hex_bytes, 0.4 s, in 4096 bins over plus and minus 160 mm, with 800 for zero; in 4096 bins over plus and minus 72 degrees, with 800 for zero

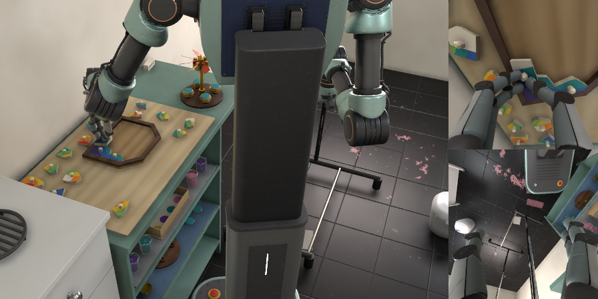R 324 987 1355, 0 100 0, -99 0 -10, 126, tips 0 -75 146, 12 74 147, -12 74 147. L -411 1094 1418, -10 99 4, 72 10 -69, 4, tips 0 12 145, 12 -10 147, -12 -6 145. Base. Camera 1955, 1 63 78, 100 -1 0

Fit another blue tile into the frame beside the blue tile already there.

8047FF7FF8008008000008008008008008008008008008008057FF8887FE8057A4FF0800800800800800800800800800800800800
